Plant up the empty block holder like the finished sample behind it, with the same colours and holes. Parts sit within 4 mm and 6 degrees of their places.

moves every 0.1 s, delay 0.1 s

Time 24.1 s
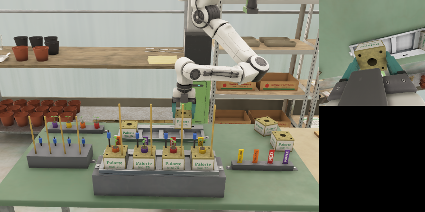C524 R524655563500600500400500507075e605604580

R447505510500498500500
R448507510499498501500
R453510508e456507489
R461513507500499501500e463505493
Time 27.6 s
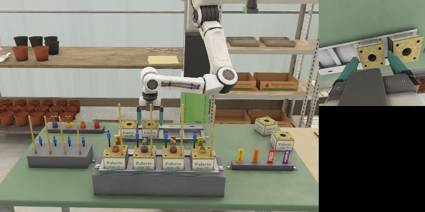C524 R490666570500600500400500504090e573613572

R533474499500498500500e532480494
R547481499501497500500e546480500
R552487499501496500500e551487511
R553491501501496500500e551492520
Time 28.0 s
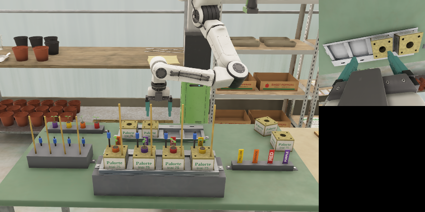C524 R502655569500600499400500501090e585605569

R554493501500496499500e551493524
R554494501500495499500e550492528
R554495502500495499500e549490532
R554496503501495500500e547488536
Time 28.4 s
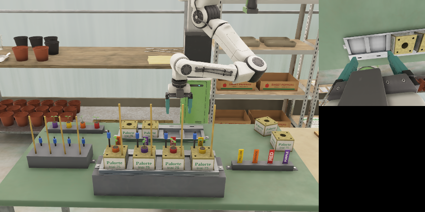C524 R525652569500600499400500494090e607602579

R553497503501496500500e545486539
R553498503500496500500e542485543
R553499504500496499500
R554500505500495499500
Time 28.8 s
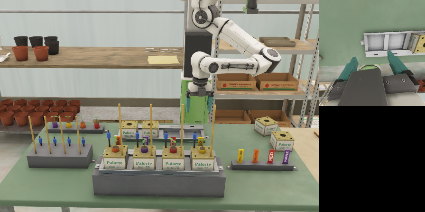C524 R548650570499600500401499488090e627596596

R554500505500495500500
R554500505500495500500
R553501506501496500500
R553502506500496500500
